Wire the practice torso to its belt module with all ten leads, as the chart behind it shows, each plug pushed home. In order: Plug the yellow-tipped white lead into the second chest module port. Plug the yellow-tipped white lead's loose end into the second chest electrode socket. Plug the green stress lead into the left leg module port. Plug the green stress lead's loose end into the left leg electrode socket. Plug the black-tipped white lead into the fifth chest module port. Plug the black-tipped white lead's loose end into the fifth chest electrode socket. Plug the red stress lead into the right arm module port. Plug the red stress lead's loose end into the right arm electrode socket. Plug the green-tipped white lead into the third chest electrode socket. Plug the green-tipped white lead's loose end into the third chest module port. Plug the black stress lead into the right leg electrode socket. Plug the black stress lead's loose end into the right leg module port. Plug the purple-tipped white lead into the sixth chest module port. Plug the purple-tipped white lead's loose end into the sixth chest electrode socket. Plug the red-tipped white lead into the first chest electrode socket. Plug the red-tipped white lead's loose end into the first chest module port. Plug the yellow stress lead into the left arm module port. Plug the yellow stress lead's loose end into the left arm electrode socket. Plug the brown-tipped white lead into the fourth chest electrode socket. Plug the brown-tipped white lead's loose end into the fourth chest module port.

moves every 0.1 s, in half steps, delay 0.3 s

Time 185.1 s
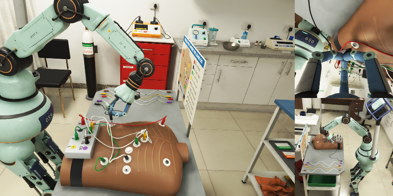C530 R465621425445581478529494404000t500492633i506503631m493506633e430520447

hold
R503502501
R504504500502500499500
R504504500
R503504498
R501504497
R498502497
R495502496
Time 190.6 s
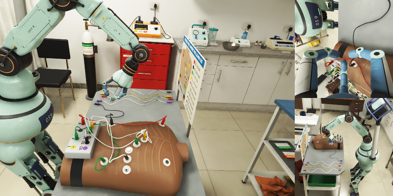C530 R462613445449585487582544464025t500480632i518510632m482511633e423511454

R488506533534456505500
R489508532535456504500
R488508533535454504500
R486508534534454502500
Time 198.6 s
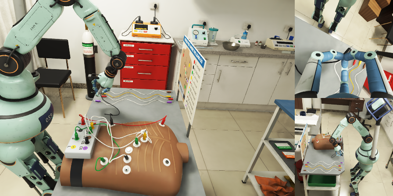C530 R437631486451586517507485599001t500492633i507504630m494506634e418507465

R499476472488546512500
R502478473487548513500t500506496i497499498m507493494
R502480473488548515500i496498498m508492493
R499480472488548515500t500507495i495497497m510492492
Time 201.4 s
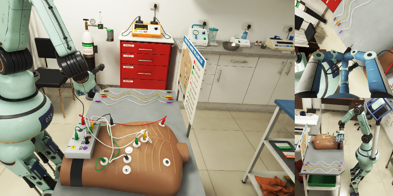C530 R439604445499573568519567428000t500492633i507504631m494507634e393493436

R499492472508544521500
R498492471508546521500
R500490469508546521500
R500490469509546523500
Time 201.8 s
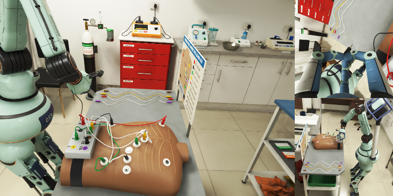C530 R439602439511571569482570431000t500492633i507504631m494507634e390492434

R500492469511544521500
R500492469513544520500
R499492468514546519500
R501492467514546519500
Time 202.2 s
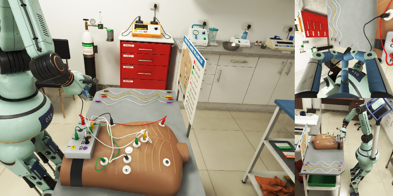C530 R439600432524569568449568448000t500492633i507504631m494507634e387491433

R501492467514544519500
R500492465516544518500
R500492462518544517500
R502494461519544519500
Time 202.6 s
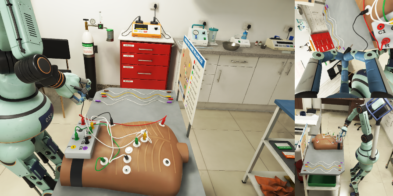C530 R440598425537567565426563478000t500492633i507504631m494507634e384490431

R501496460520544518500
R501496457521546515500
R501500452520544513500
R500508451520542513500
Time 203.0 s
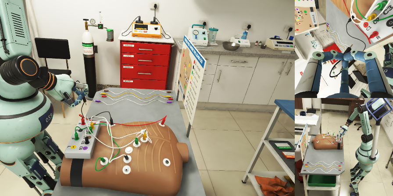C530 R440596416549564559416552513000t500492633i507504631m494507634e382490429

R502528454519538512500
R502546461515530509500
R501554476508516505500t500509494i493496495m511490490
R501554490t500508495i494497496m510491491
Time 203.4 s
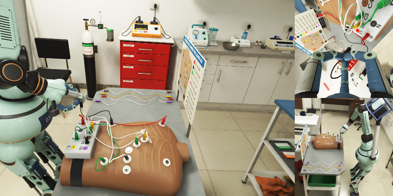C530 R441596406560561551421538548000t500492633i507504631m494507634e381491425

R499544498500502500500t500507495i495498497m509491492
R500532500
R500516500
hold
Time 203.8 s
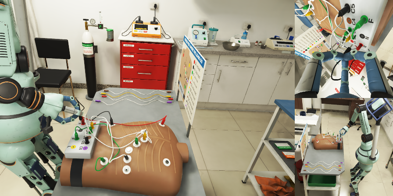C530 R441607400565560547427531561000t500492633i507504631m494507634e385496415

hold
hold
hold
R499502498501500502500
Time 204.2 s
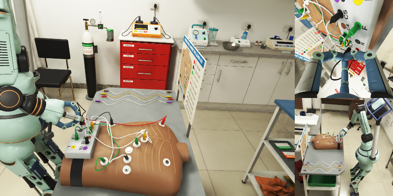C530 R441612400565560547427531562000t500492633i507504631m494507634e386499412

R498504497
R495506496502500503500
R494506494503500505500
R496506493
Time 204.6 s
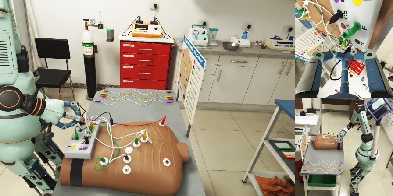C530 R441612400565560547427530562000t500492633i507504631m494507634e386499412

R496506493502500503500
R495506496504500502500
R495506496504500502500
R498506497502500503500
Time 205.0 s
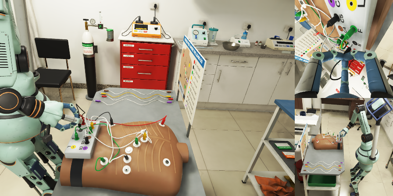C530 R440613398563561548427527562000t500492633i507504631m494507634e386500410

R500504500
R503504505
R503504508
R503502508
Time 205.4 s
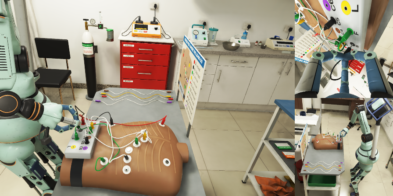C530 R439614398562562549426524563000t500492633i507504631m494507634e387501409

R503502505
R502502503
R502504503
hold
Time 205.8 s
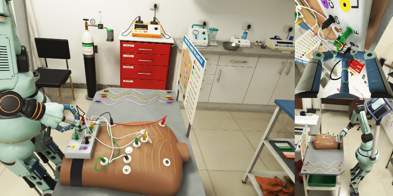C530 R440615399562562549426524563000t500492633i507504631m494507634e387501409

R500504500
hold
R499504498
R498504497
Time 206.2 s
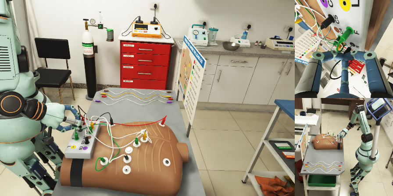C530 R440616400562562549426524563000t500492633i507504631m494507634e388501409

R498506497t500508495i494497496m510491491
Rt500508494i493496495m511490490
R499504498t500509493i492496494m512490489
Rt500510493m512489489
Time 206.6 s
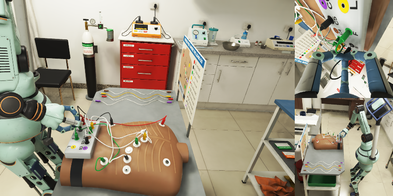C530 R440616399562562549426524563000t500492633i507504631m494507634e388501408

hold
hold
R503506501
R503508501
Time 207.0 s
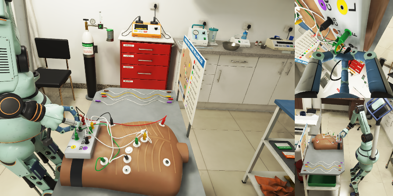C530 R439616399562562549426524563000t500492633i507504631m494507634e388502408

R500510500
R500512500
R501516502
R504516502
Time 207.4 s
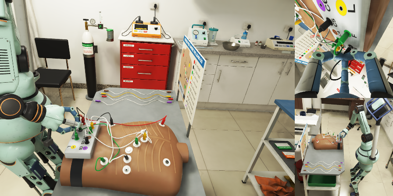C530 R440617399562561549426524563000t500492633i507504631m494507634e388502407

R503512501
hold
hold
R503504501t500508494i494497495m511491490
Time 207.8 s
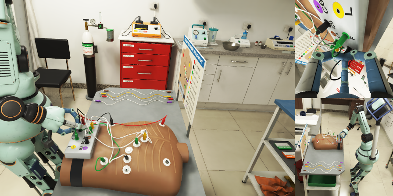C530 R440619399562561549426524563000t500492633i507503631m494507634e389503406

R502500499t500500497i501501499m502496495
R502500499499498498500t500491499i508505501m492501497
R502496499t500487500i511507502m488504498
R500480500500500500500t500488501m487504500
R499464503500500500500t500494500i506504502m492503501
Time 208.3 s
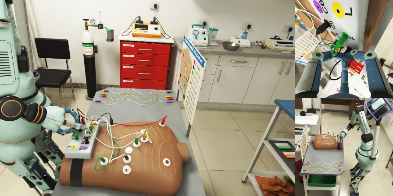C530 R440619399562562549426524563001t500491632i507504630m494507633e389503407

R512452519494494499500t500499500i502501501m497501501
R528450537490486495500
R545458554483478492500m501500500
R557470566478470490500
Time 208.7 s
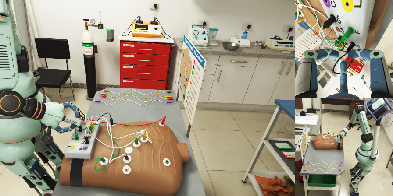C530 R440613400562562549425525562026t500479632i518510633m481510632e387501409

R565478575473464486500
R566486577469462484500
R561492573467460485500
R559496569467458485500
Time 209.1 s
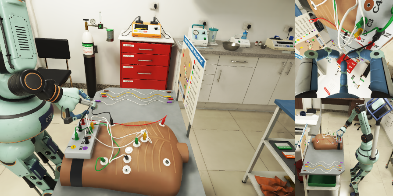C530 R451605412556566551417538542025t500479633i518510633m482510632e388494423

R560500566467458485500
R557502566467458485500i500500499
R556504564466458483500
R551506560468458482500
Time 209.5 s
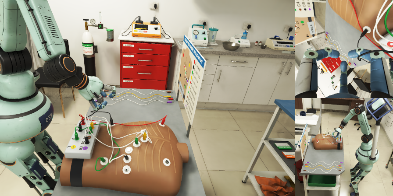C530 R464604428548573550415553503025t500479633i518510633m482510632e391492433

R554506561466456483500
R554508561467458485500i499498500
R554510561467458485500
R553510559466456483500i499494500
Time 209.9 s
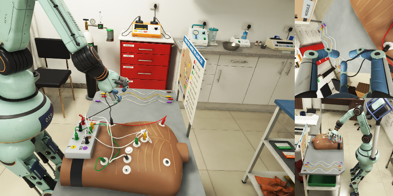C530 R476605442541579545428558463026t500479633i518512632m482510632e395493440

R555512562466456483500i500490499
R552516562466456486500i500496499
R549516557467458485500i500500499
R549518557466456483500i500501500
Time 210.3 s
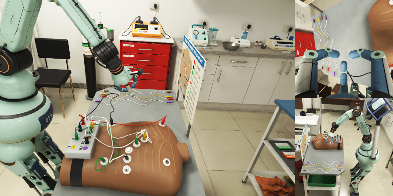C530 R488607455538585536452551429025t500479633i518511633m483510632e401495446

R550520558466456483500
R554522561466458483500i500501501
R554524561467460485500
R555528562467458485500
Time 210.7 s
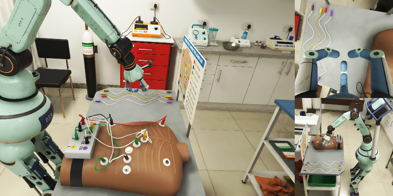C530 R499611468537589525484533407024t500480633i518509632m483510632e408499453

R557534566468458482500
R559538569468458482500
R561544568469460484500
R559548565470464486500
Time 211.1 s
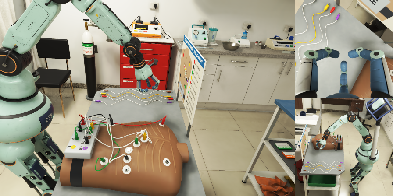C530 R511617481541590515518508402025t500480633i518510633m483510632e417505461

R557554561474468488500
R555558558479474489500
R548558548489484493500
R540554539
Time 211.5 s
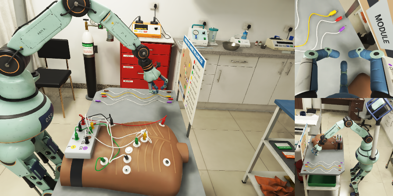C530 R524627496547588507545483413025t500480633i518510633m483510632e427517471

R532550525
R523546514
R514536508
R509526504
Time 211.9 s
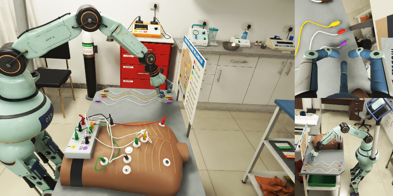C530 R534639506549587505553475419025t500480633i518510633m483510632e435533479

R506514501
hold
hold
hold
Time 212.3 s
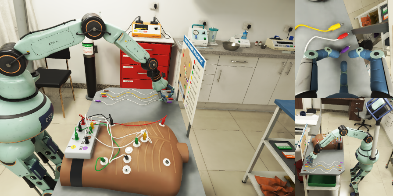C530 R538646508550587505553475419025t500480633i518510633m483510632e439542481

hold
R506508499
R512518500500502500500
R513522499
R509522499500502500500
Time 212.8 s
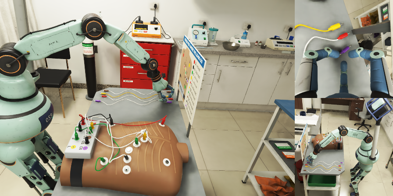C530 R538646508550587506553475419025t500480633i518510633m483510632e439542481

R506518499
R503516501
hold
R500502500
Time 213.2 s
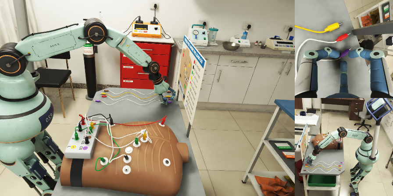C530 R540651508549587505552475418025t500480633i518510633m483510632e441547481

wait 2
R502504499t500504501i495497500m504498501
hold
R501506497t500504500m504498500
R502508499t500504500i495497500m504497500
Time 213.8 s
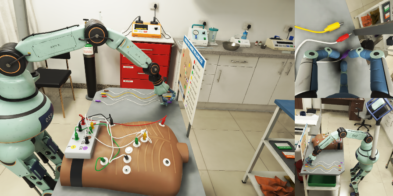C530 R540652508550587505552475418024t500480632i518510633m483510632e441549481

R502508499t500504500i495497500m504497500
R499510498t500504500m504497500
Rt500504500i495497500m505497500
R499512498t500499500m502499500
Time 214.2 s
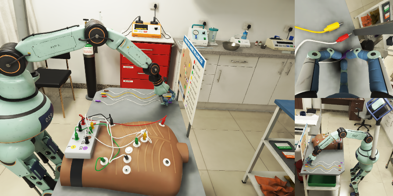C530 R541652508550586505552475418012t500486632i513507633m488507633e442549481

Ri494497499m500500499
hold
Ri494497499
Rt500501500i498500499
R497510499t500503498i495498497m504498498
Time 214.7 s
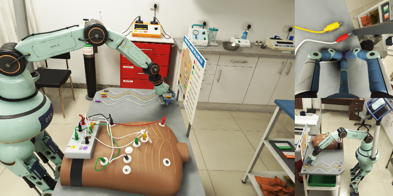C530 R541652508550586505551475418010t500487633i513507634m490506633e442549481

R497502499498500501500t500504498i494497496m505497497
R500490500
R501480502t500503498m504497497
R500474500t500504498i498499500m504496497
R500476500t500503499i498499500m504497498
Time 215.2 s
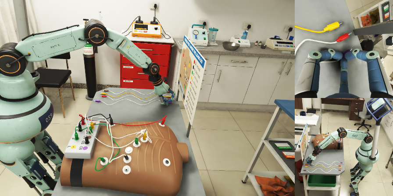C530 R540652508550586505552475418005t500488632i509505631m492505632e441549481

R500476500
R500480500i498499499
R500486500t500503498i498499499m504496497
hold
